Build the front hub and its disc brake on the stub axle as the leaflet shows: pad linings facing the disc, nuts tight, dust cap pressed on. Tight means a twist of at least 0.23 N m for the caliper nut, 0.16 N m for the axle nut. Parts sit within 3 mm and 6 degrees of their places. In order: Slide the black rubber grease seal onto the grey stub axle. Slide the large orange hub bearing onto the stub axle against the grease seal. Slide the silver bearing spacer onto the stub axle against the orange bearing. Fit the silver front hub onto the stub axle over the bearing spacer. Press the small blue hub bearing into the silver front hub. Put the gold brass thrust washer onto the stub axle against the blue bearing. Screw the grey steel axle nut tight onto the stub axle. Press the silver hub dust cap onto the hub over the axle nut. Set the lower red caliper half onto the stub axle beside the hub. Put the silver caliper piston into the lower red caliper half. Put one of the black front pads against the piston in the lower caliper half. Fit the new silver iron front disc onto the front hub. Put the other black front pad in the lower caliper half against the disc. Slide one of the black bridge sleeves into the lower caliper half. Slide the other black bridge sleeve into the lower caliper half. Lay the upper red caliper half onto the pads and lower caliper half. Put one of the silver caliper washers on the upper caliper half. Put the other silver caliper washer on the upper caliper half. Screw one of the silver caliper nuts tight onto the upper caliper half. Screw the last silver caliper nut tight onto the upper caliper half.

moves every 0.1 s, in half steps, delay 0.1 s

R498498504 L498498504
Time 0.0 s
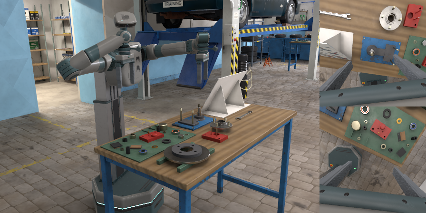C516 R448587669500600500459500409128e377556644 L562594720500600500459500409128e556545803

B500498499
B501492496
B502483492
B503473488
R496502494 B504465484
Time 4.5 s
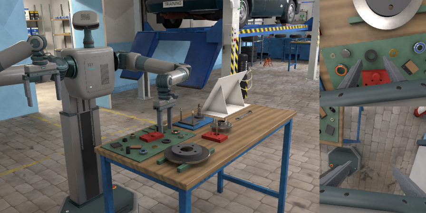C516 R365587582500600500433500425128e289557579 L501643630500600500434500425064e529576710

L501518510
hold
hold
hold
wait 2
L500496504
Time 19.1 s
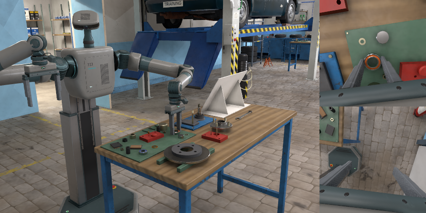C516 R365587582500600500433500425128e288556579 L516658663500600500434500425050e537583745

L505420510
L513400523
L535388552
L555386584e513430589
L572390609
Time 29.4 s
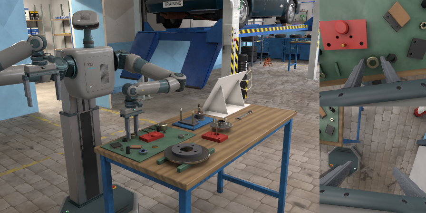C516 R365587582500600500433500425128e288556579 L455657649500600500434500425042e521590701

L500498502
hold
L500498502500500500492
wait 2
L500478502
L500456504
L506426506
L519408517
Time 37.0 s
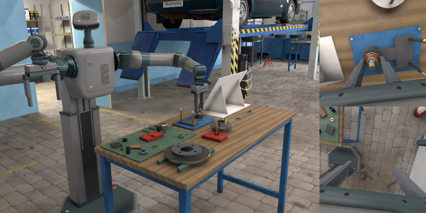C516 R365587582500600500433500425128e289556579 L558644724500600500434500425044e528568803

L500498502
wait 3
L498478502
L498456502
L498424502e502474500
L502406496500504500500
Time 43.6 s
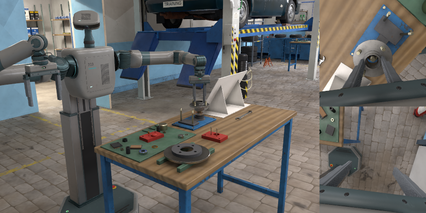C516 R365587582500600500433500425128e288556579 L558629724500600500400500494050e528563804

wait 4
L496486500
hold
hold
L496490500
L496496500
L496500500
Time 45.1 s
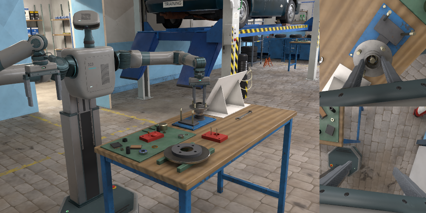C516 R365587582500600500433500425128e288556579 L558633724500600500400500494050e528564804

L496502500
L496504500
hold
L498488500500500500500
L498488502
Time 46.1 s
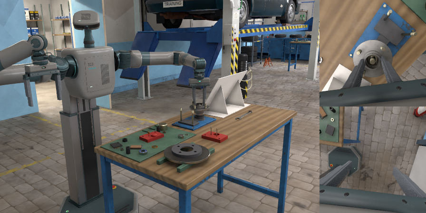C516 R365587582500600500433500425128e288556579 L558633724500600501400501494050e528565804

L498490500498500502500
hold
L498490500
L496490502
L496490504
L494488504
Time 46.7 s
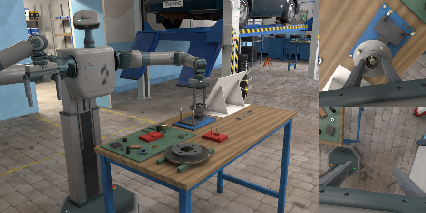C516 R365587582500600500433500425128e288556579 L558634724499600500400499494050e528565804

L492488502
L492488500
L492488496
L496488496
L498488496
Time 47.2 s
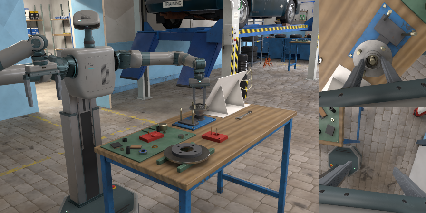C516 R365587582500600500433500425128e288556579 L558634724500600500400500494050e528565804

L500488498
L500486502500500500500
L500486504
L496486506
L492488506
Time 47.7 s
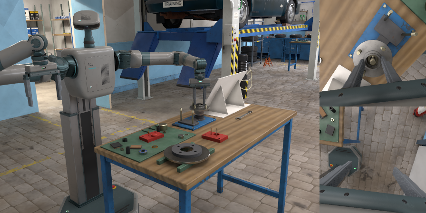C516 R365587582500600500433500425128e288556579 L558634724499600500400499494050e528565804

L490488501
L490488497
L492492498
L494496498
L496498500
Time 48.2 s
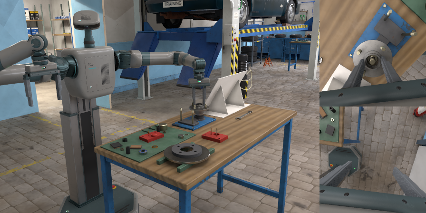C516 R365587582500600500433500425128e288556579 L558634724501600500400501494050e528565804

L498496500
hold
L496490500
hold
hold
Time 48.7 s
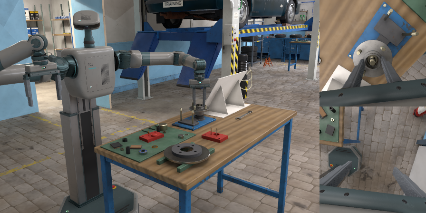C516 R365587582500600500433500425128e288556579 L558635724500600500400500494050e528565804

L496496500
L496504500
L496508500
L496506500
L496502500
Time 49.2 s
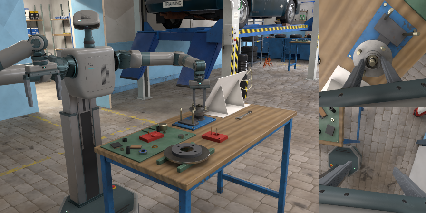C516 R365587582500600500433500425128e288556579 L558637724500600500400500494050e528566804

hold
hold
hold
hold
L496488500
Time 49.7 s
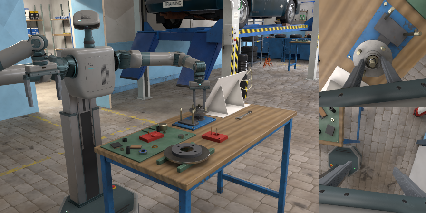C516 R365587582500600500434500425128e288556579 L558638724500600500400500494050e528566804

hold
hold
hold
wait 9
L496496500500500500514
L496496500500500500509
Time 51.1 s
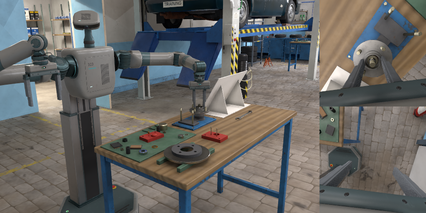C516 R365587582500600500433500425128e288556579 L558638724500600500400500494050e528566804

hold
hold
hold
hold
hold
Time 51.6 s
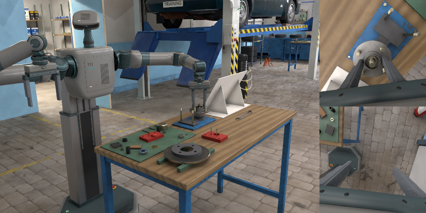C516 R365587582500600500433500425128e288556579 L558638724500600500400500494059e528566803

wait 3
L500500504
hold
hold
L500498502
hold
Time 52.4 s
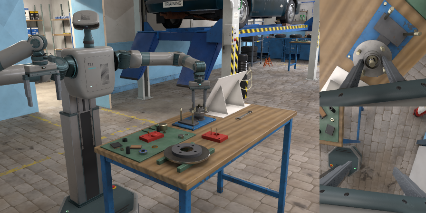C516 R365587582500600500433500425128e288556579 L558638724500600500400500494059e528566804

hold
L498480502
L498460500
L493434492
L483422477
L460428441
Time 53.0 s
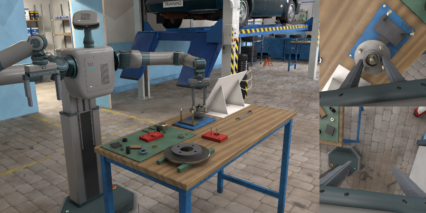C516 R365587582500600500433500425128e288556579 L557631723500600500400500494059e528564803

L436446408500500500497
L417470379e542498398
L408486366
L404496360
L404500360
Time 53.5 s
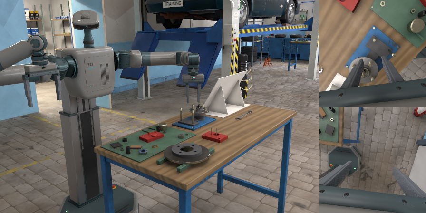C516 R365587582500600500433500425128e288556579 L543624701500600501400500494056e536564785

L404506362
L404512362e523510355
L404518362e513516347
Re504504496 L406522362e505516346
L406524362e496520341
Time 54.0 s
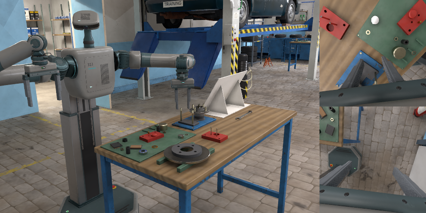C516 R365587582500600500434500425128e288556579 L526626676500600501400500494056e540566762

L406526362e486524341
L404526362e477524344
L404526362e467520344
L406526364
L406526364
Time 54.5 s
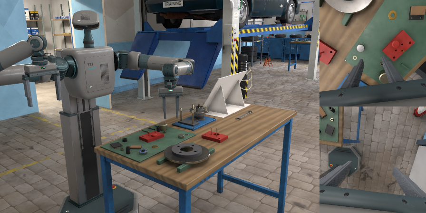C516 R365587582500600500433500425128e288556579 L508632648500600501400500494056e537570731

L406526364
L406526362
L406524362
L408526366e412512362
L414526374e410510374
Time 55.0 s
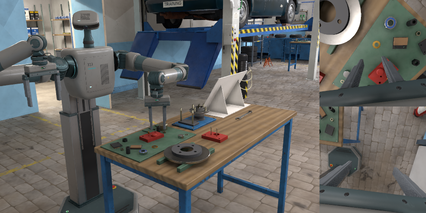C516 R365587582500600500433500425128e288556579 L490637621500600501400500494056e525574701

L423528385e411512390
L434528402e417512409
L445530418e426512425
L458530439
L471530456
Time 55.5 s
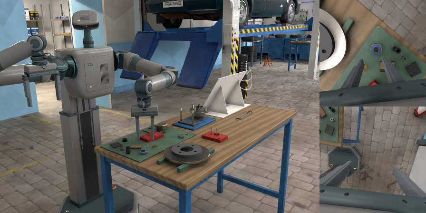C516 R365587582500600500433500425128e289556579 L474644598500600501400500494056e506576677

L483522475
hold
hold
hold
hold
hold
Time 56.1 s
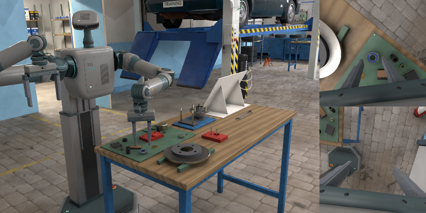C516 R365587582500600500433500425128e289556579 L472647595500600500400500494056e503578674

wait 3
L502496504
hold
hold
L500498504
hold
hold
L500518504
L498536502498500500500
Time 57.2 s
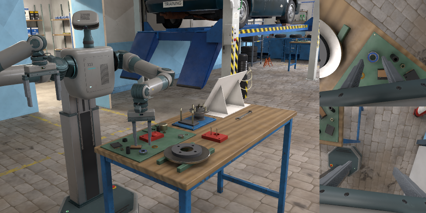C516 R365587582500600500433500425128e289556579 L473647595500600500400500494056e503578675

L498546504
L498540502
L500530502
L500522502
hold
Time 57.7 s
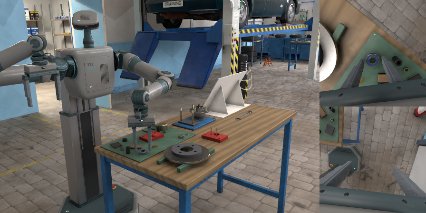C516 R365587582500600500433500425128e289556579 L472654595500600500400500494056e502582675

hold
hold
L500498504500502500478
hold
hold
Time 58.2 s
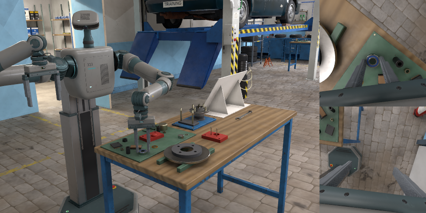C516 R365587582500600500433500425128e289556579 L472656595500600500400500494043e502583675

hold
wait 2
L500478502
L502456504
L505426510
L513408523
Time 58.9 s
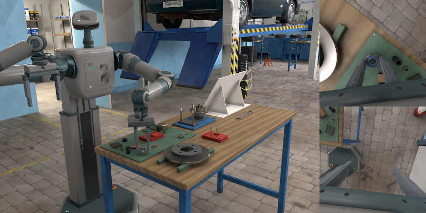C516 R365587582500600500433500425128e289556579 L473652595500600500400500495043e502582675

L535410556e554454541
L559424592e580458573
L581444623
L590456638
L593464646
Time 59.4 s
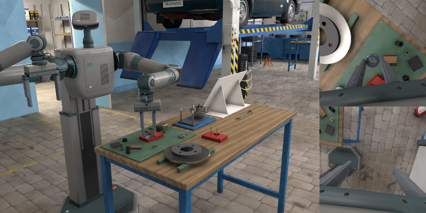C516 R365587582500600500434500425128e289556579 L482638609501600499400500495043e514574685

L593468646
L591470646
L593472646e569482646
L593472648
L595472648
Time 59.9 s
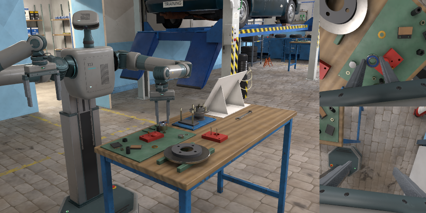C516 R365587582500600500433500425128e288556579 L500632636500600499400500495043e531572712

L595472648
L595472648
L593472646
L593472646
L593472646e502476656
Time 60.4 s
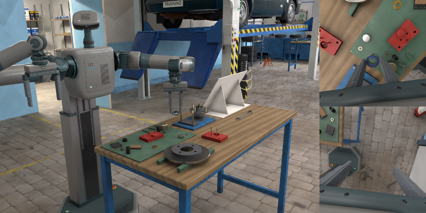C516 R365587582500600500434500425128e288556579 L519626665500600499400500495043e539568744

Re504504496 L593472646
L593476646
L593482646
L593488646
L593492644
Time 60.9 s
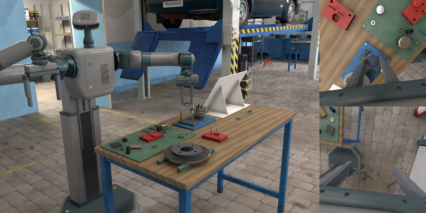C516 R365587582500600500433500425128e288556579 L537622693500600499400500495043e538564775

L588498638
L580502627
L569510610
L559516592
L540526565
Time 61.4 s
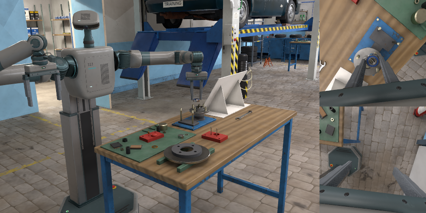C516 R365587582500600500433500425128e288556579 L554623718499600499400499495043e531563798

L526530542
L511524521
hold
L500504504
hold
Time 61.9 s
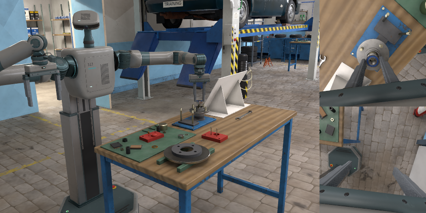C516 R365587582500600500433500425128e288556579 L558627724500600499400500495043e528564804

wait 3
L498498500
hold
hold
L498500500
L496504500
L496508500
L498510500
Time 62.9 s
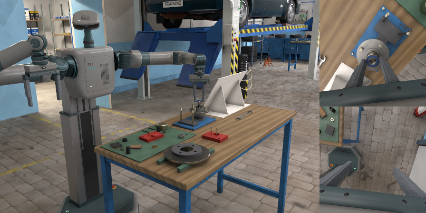C516 R365587582500600500433500425128e288556579 L558628724500600500400500495043e528564804

L498512502
L500512502
L498514502
L498514502
L498514502
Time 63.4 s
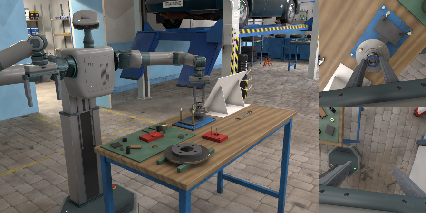C516 R365587582500600500433500425128e288556579 L558630724500600500400500495043e528565804

L498514502
L498512502
L498512500
L498512500e502498496
L498514500
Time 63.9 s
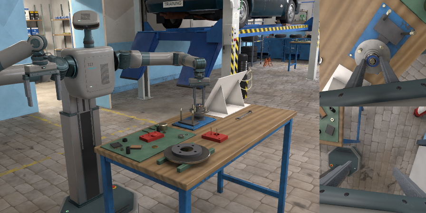C516 R365587582500600500433500425128e288556579 L558634724500600500400500495043e528566804

L500516502
L500520502
L500500500
hold
hold
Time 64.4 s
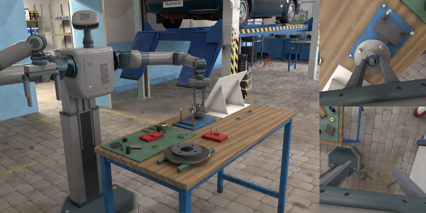C516 R364587582500600500433500425128e288556579 L558634724499600499400499495043e528565804

hold
L498496502
hold
hold
L498500500
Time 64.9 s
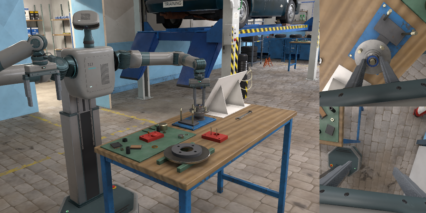C516 R365587582500600500433500425128e288556579 L558634724500600499400500495043e528565804

L500502500
L500502502
hold
L498500504
L496500504
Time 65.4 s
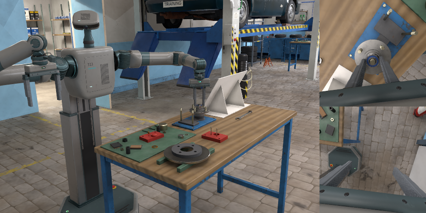C516 R365587582500600500433500425128e288556579 L558634724500600500400500495043e528565804

L494498502
L494498500
L494498498
L496498496
L500498496
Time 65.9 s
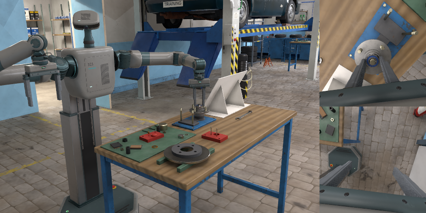C516 R365587582500600500433500425128e288556579 L558635724501600500400501495043e528565804

L502498498500500502500
L502498502
L500496504
L498498506
L494498506
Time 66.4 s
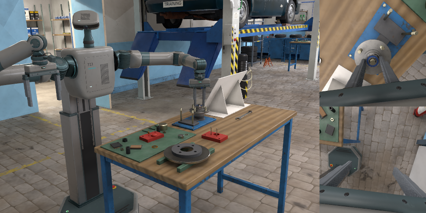C516 R365587582500600500433500425128e288556579 L558635724499600500400499495043e528566804

L492498502
L492498500
L494502498
L494506498
L496510500
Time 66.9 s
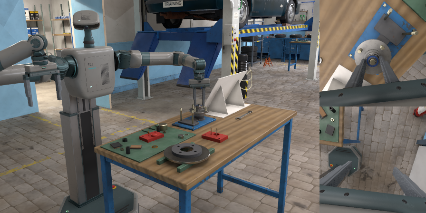C516 R365587582500600500433500425128e288556579 L558635724501600500400501495043e528566804

L498510500
hold
hold
hold
L498500500500500500514
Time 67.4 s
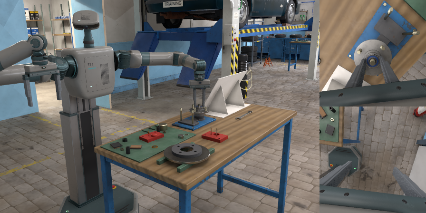C516 R365587582500600500433500425128e288556579 L558636724500600500400500495043e528566804

L498500500500500500509
hold
L498498502
hold
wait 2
L498478502
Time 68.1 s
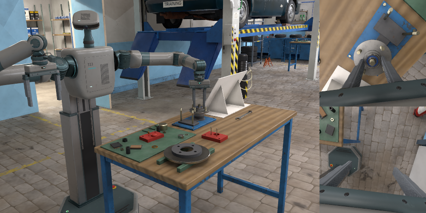C516 R365587582500600500433500425128e288556579 L558637724500600500400500495052e528566804

L498458498
L489436485
L474428464
L450440429
L432456396500500500494
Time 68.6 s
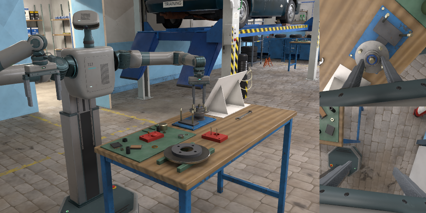C516 R365587582500600500433500425128e288556579 L557629722500600500400500495052e529565803

L416478373e543504394
Re502504498 L408490362e544504376
L404496358e540504366
Re504506496 L403502358
L404510358
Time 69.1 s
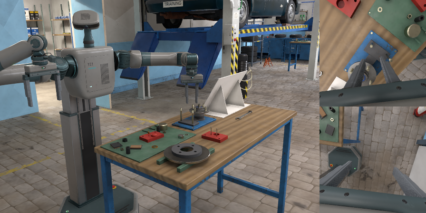C516 R365587582500600500434500425128e289556579 L540624696500600500400500495046e538565778

L406520360
L406530362
L406532362
L406534362
L406532360
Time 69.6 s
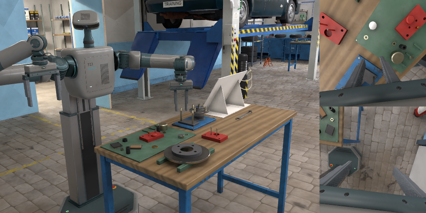C516 R365587582500600500434500425128e288556579 L524628671500600501400500495046e540568753

L406534360e472526342
L406534362e463520345
L408534362
L410532364
L414532372
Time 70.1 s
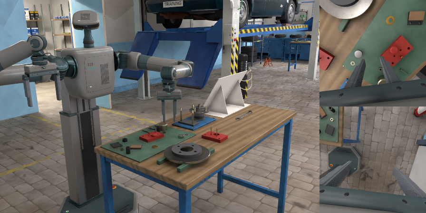C516 R365587582500600500433500425128e288556579 L505635643500600501400500495046e534573722

L421534383
L432536400
L443536416
L458534439
L471532458
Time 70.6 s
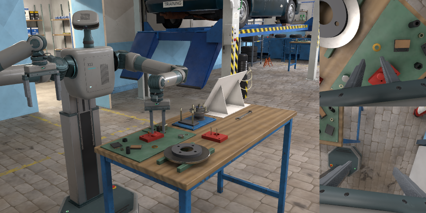C516 R365587582500600500433500425128e288556579 L489643618500600501400500495046e521579696

L483522477
L493512490
hold
hold
hold
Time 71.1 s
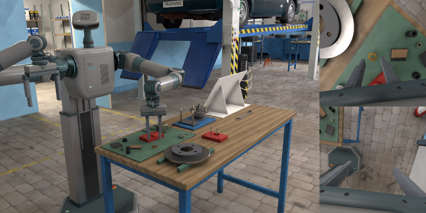C516 R365587582500600500434500425128e289556579 L486646614500600500400500495046e518580693

hold
hold
L502498504
hold
L502498506
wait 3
